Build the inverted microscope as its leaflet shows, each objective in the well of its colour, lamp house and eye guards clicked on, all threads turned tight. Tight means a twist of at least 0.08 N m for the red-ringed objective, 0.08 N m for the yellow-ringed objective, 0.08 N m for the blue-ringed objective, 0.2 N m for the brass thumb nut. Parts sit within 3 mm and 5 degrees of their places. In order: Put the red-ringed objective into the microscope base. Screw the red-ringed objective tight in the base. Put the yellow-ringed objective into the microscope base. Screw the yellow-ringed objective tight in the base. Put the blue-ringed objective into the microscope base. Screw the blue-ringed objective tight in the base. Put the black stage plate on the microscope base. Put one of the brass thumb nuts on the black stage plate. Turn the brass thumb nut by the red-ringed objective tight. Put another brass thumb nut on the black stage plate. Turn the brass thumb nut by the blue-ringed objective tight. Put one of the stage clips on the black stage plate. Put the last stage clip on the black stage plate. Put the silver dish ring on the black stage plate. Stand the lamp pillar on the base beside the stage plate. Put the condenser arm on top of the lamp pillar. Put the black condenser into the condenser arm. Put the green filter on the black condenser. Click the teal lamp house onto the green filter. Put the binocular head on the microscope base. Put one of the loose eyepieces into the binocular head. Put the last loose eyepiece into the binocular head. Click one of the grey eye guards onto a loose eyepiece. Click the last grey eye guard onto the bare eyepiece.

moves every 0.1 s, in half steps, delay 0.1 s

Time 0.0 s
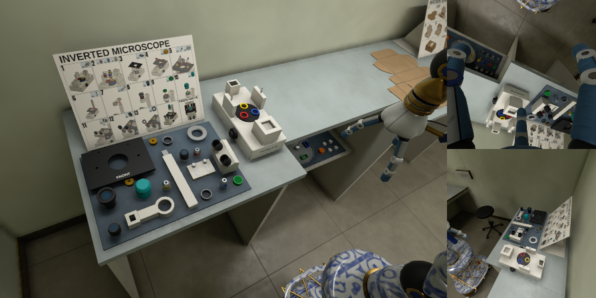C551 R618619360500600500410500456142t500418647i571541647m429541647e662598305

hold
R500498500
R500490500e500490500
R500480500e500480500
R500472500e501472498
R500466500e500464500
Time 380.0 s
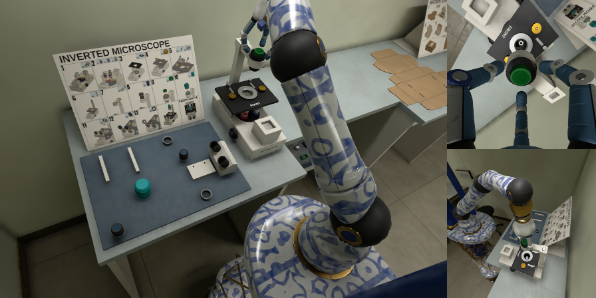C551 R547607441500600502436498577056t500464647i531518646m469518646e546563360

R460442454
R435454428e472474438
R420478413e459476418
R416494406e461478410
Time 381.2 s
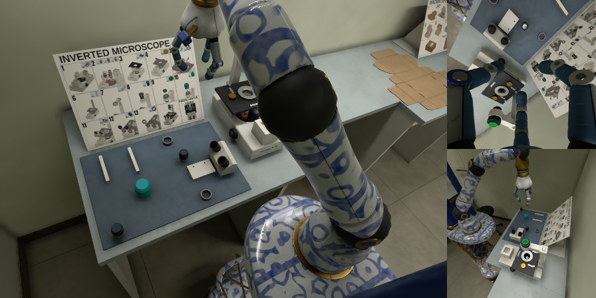C551 R501595390500600502437498578056t500464647i531518646m469518646e534554318

R415500408e481516457
R415506408e482518464
R417514409e480522468
R427538421e479524465
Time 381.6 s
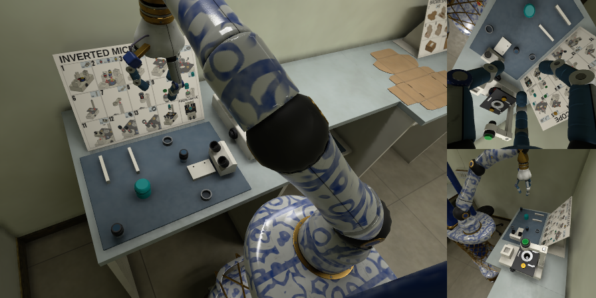C551 R479596367500600502437499578056t500464647i531518646m469518646e529558306

R443574439e478528458
R465602463497500501500e481530456
R485616484e483528461
R497624496e483530465
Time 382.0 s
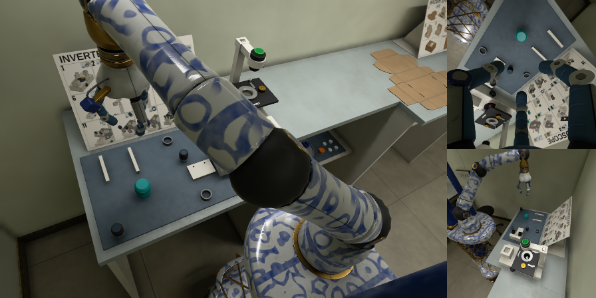C551 R468610356500600501437499578056t500464647i531518646m469518646e525563299

R500626500e480534473
R500624500e479538479
R502624501e477542484
R502618501e476544491
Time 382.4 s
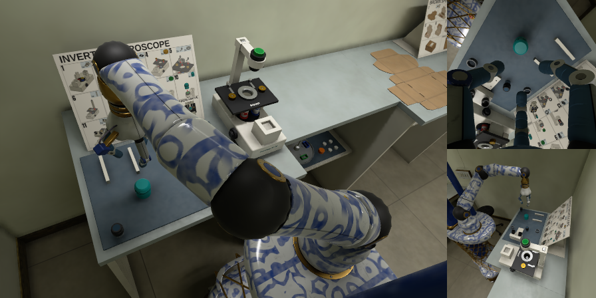C551 R468642355500600500437500578056t500464647i531518646m469518646e519574292

R502606501e478540496
R502586501e481536498
R502562501e485528499
R500538500
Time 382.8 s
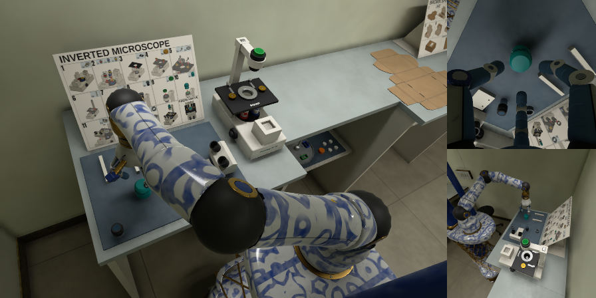C551 R468664355500600500437500578056t500464647i531518646m469518646e515582291

hold
hold
hold
R500500500
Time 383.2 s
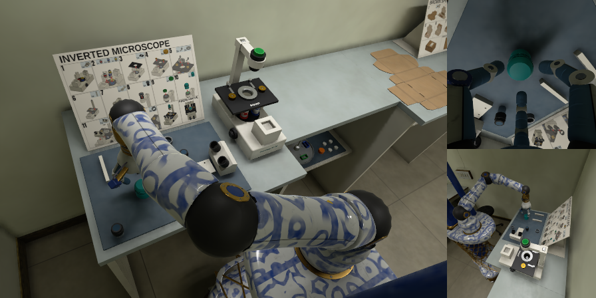C551 R468667355500600501437499578056t500464647i531518646m469518646e514583291

hold
hold
R501500498
hold
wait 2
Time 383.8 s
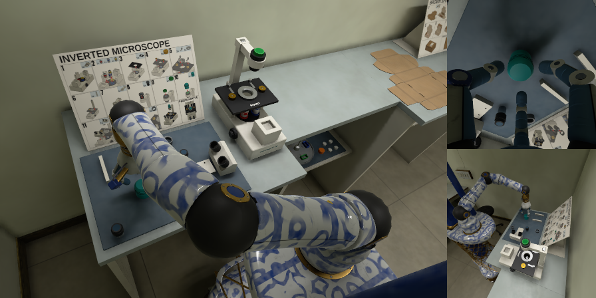C551 R468667355500600501437499578056t500464647i531518646m469518646e514583291

R502506501498500499500
R502512501
R502514501
R503516499
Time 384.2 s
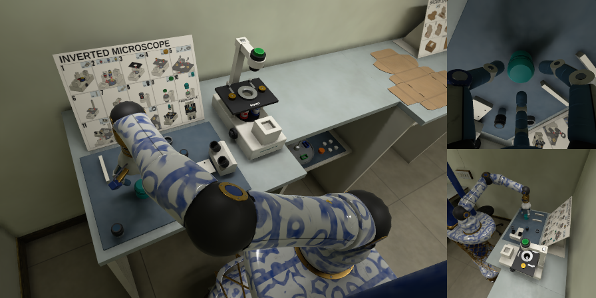C551 R468670355500600500437500578056t500464647i531518646m469518646e514583292

R501526498
R500534500
R499524502
R500512500
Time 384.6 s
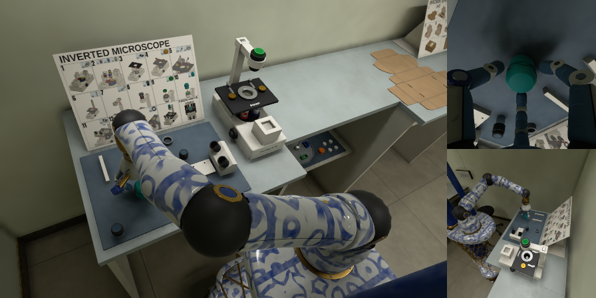C551 R468675355500600500437500578056t500464647i531518646m469518646e513586292

hold
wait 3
Rt500503500i498499500m502499500
Rt500509500i493496500m507496500
Rt500512500i490494500m510494500
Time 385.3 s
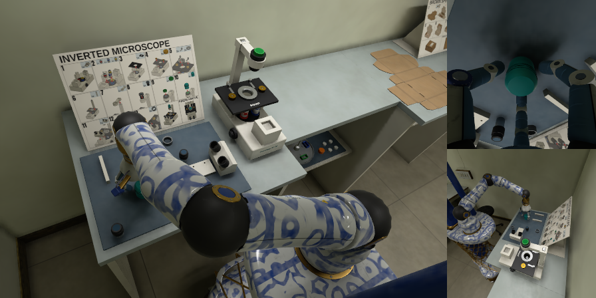C551 R468676355500600500437500578051t500467647i530517646m471517646e513586292

Rt500508500i490494500m510494500
Rt500504498i494497498m506497498
Rt500511495i486492493m514492493
Rt500519490i476487486m523487486
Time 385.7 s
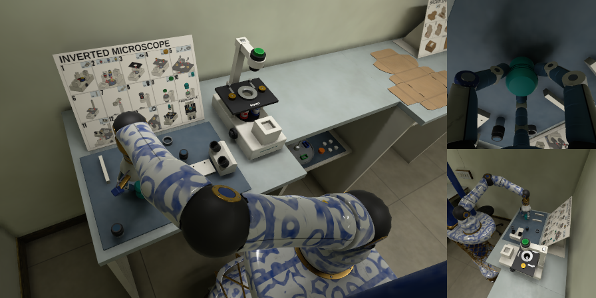C551 R468676355500600500437500578040t500473647i525514647m476514647e513586292

Rt500520491i476486486m524486486
Rm523487487
hold
R500498500t500518492
R500494500
R502486501e502498496
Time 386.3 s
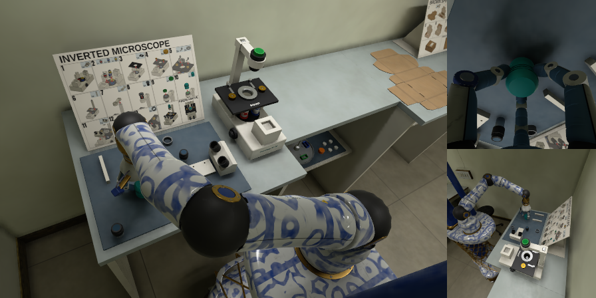C551 R468676355500600500437500578037t500474646i524513646m477513645e513586292

R502464501e507488495
R500438500e513474495
R500406500e521458499
R500382500e526450501
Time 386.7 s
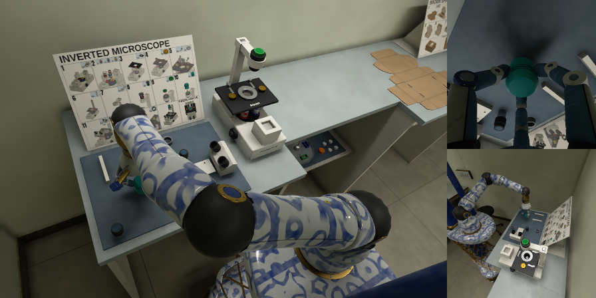C551 R468665355500600500437500578037t500474646i524513646m477513645e516580291

R501372503e529448505
R508372506500500500500e527450509
R529380518e530450512
R551392533500500500500e534448517
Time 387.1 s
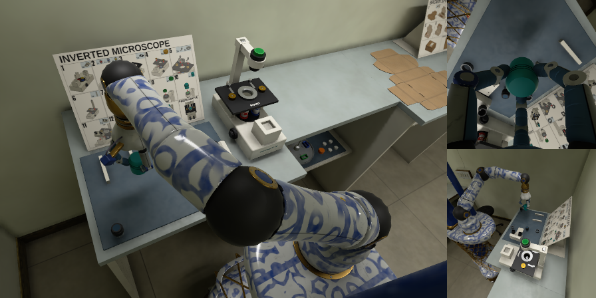C551 R470637356499600500437499578037t500474646i524513646m477513645e522569293

R576418550e535450519
R595442561e534454521
R601454567501500498500e533460523
R605460568e532462526
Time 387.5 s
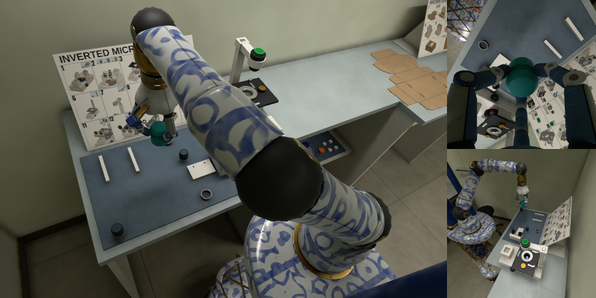C551 R488621367499600500437499578037t500474646i524513646m477513645e530558297

R606464571e531466533
R604464575503500499500e529470541
R597464580e524476552
R591464588e518482564
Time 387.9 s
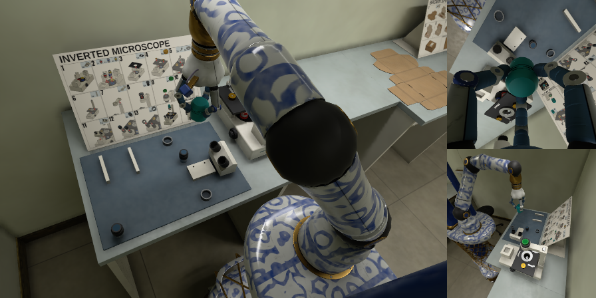C551 R511612383499600501437498578037t500474646i524513646m477513645e537551306

R580464596e511492579
R570464603e506502589
R565464609502500501500e507510601
R562464612e512516608
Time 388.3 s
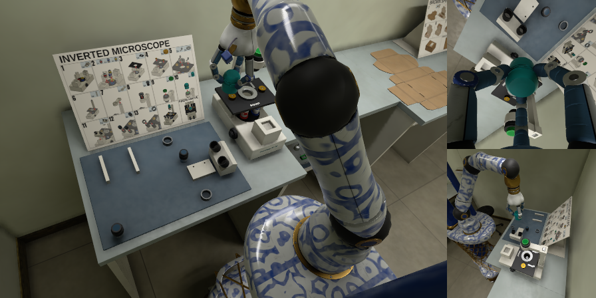C551 R528604405499600501437499578037t500474646i524513646m477513645e539551327

R560466611e519524612
R559466608e530530617
R555472602e541536613
R550480591504500502500e547538600
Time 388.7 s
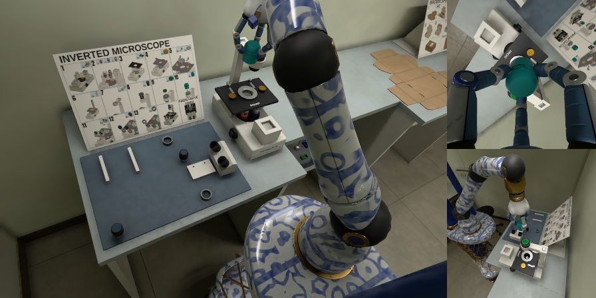C551 R540597426499600501437499578037t500474646i524513646m477513645e543555346

R535502561
R517520533
R505514513
R501504503
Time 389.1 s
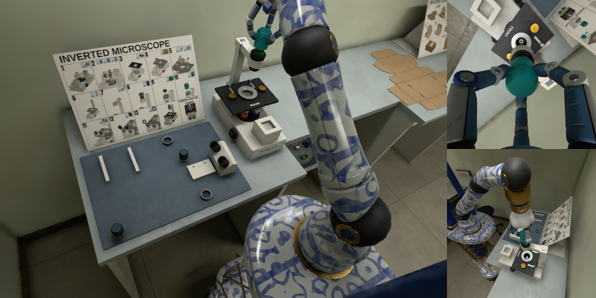C551 R548597440499600502437498578037t500474646i524513646m477513645e551562362

hold
hold
hold
hold
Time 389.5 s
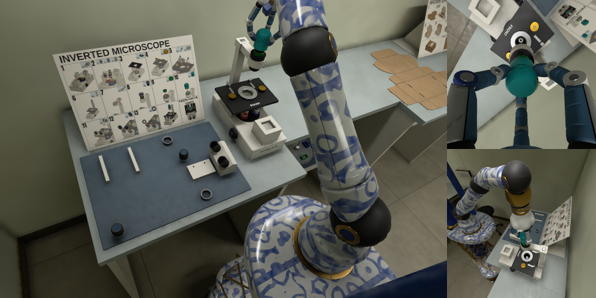C551 R548598440498600502437497578037t500474646i524513646m477513645e550562362

R500504500501500498500t500527485i466481476m534480476
R499510497t500533481i460478469m539477469
R499512497t500533480i460478468m540477468
R500512500
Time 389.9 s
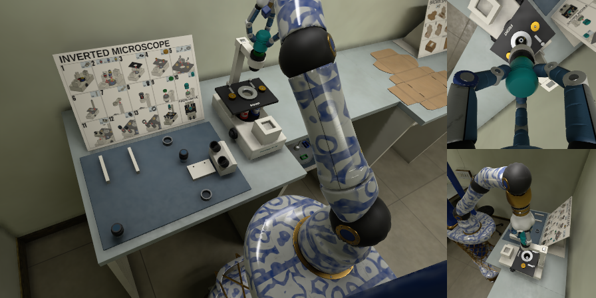C551 R547600440499600503437497578036t500475645i523513645m477513645e549562361

R500514500
R500514500
R500510500
R500506500
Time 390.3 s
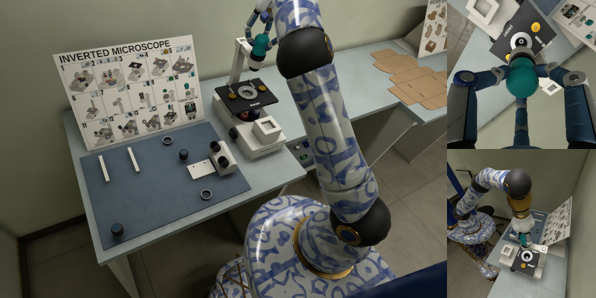C551 R548603440499600503437497578036t500475645i523514645m477513645e548562360

R500508500
R500512500
R499518502
R499522502
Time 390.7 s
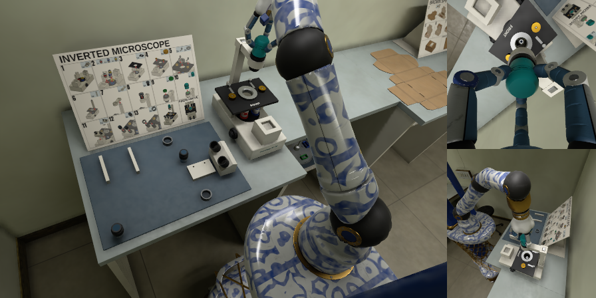C551 R548604440499600503437497578036t500476645i523513645m477513645e548562359

R498526504
R497530505
hold
R497528505
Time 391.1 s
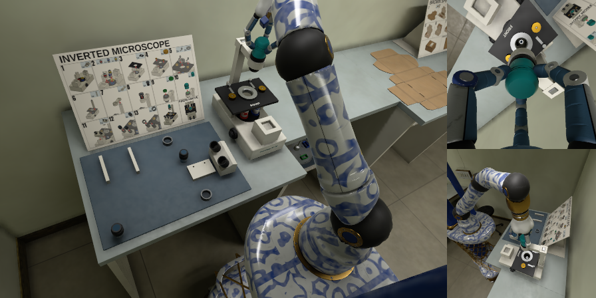C551 R548605440499600504437496578036t500475644i523513644m477513644e547561359

hold
hold
R497514505
R497500505
R498490504
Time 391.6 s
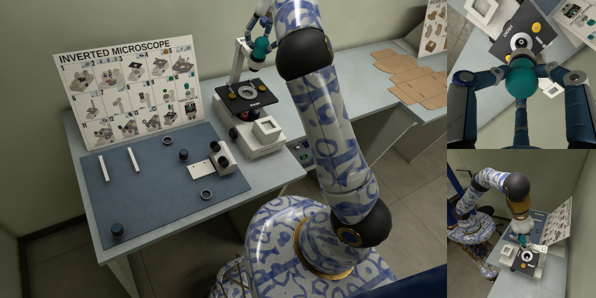C551 R548604440499600503437497578036t500475645i523513644m477513644e548562359

R499482502
R500484500
hold
hold
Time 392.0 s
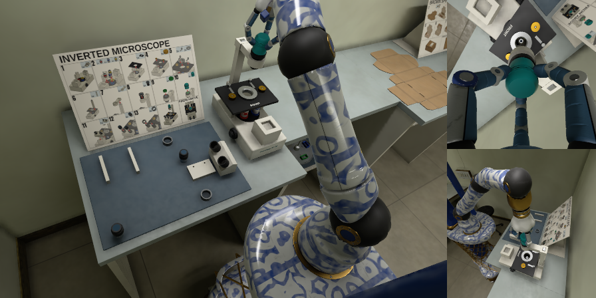C551 R547602440499600503437497578036t500475645i523513644m477513645e549562360

hold
R501504498
R500510500
R500512500
R500510500
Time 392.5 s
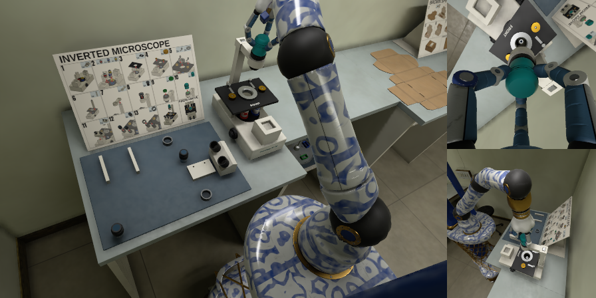C551 R547603440499600503437497578036t500475645i523513644m477513645e548562360

R500506500
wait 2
Rt500518492i477487488m523487488
Rt500499500i499500500m501500500
R499504502i501500500m499500500
Rt500499500i501500500m499500500
Rt500499500i501501500m499501500
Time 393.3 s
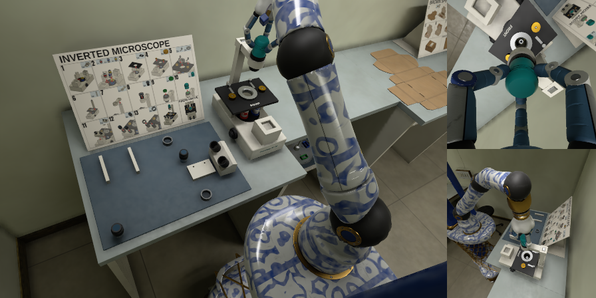C551 R547604440499600503437497578040t500473645i525514645m475513645e548561360

Rt500498500i501501500m499501500
R500502500t500490501i508505501m492505501
Rt500481501i515509501m486509501
Rt500479501i518511501m483511501
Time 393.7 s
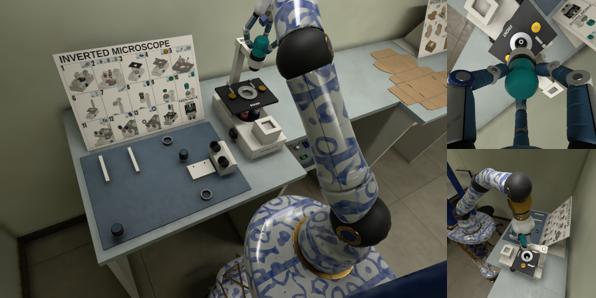C551 R547604440499600503437497578050t500467645i529516645m471516646e548562360

Rt500484501i514509501m486509501
hold
hold
Ri502501500m498501500
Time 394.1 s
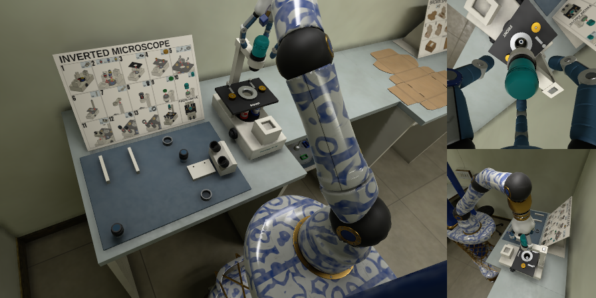C551 R547604440499600503437497578088t500448647i545526647m455526647e548562360

hold
hold
R500498500
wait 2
R500498500
hold
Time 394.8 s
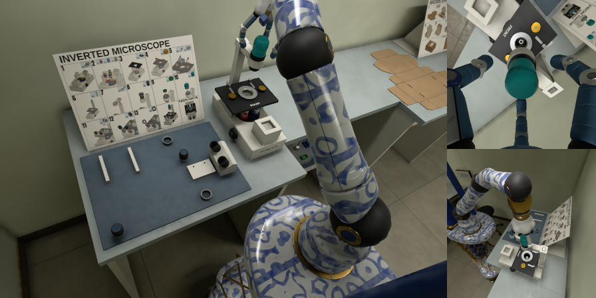C551 R547604440499600503437497578089t500448647i546527647m455526647e548562360

hold
R501498498
R501484498
R500460500e509504513
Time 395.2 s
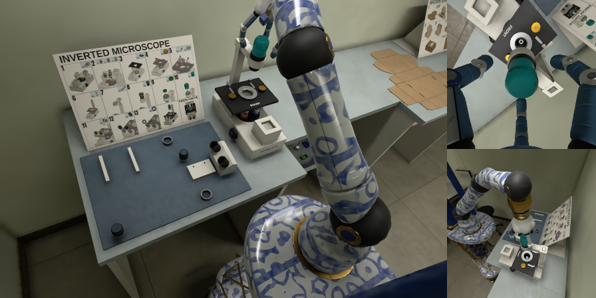C551 R547602440499600503437497578089t500448647i546527647m455526647e549561360

R496440485500508500500
R487430458500522500500
R475438423500534500500
R467464398497544501500
